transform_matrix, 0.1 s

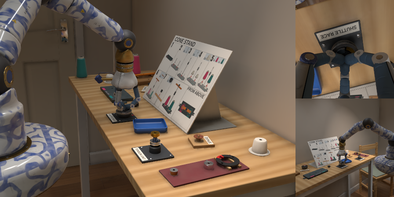R 490 302 35, 1 10 -100, 75 66 7, 0, tips 0 -8 132, 7 4 132, -7 4 132. Base. Camera 81 -797 445, 40 87 -30, 91 -41 1
matrix: -0.667 0.745 0.007 0.490 0.742 0.663 0.099 0.302 0.069 0.071 -0.995 0.035; gripper: 0.000; thumb: 0.000 -0.008 0.132; index: 0.007 0.004 0.132; middle: -0.007 0.004 0.132
base: 0.000 0.000 0.000

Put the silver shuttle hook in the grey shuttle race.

matrix: -0.666 0.746 -0.002 0.491 0.745 0.666 0.017 0.303 0.014 0.010 -1.000 0.031; thumb: 0.000 -0.002 0.128; index: -0.001 -0.001 0.125; middle: 0.002 -0.001 0.125
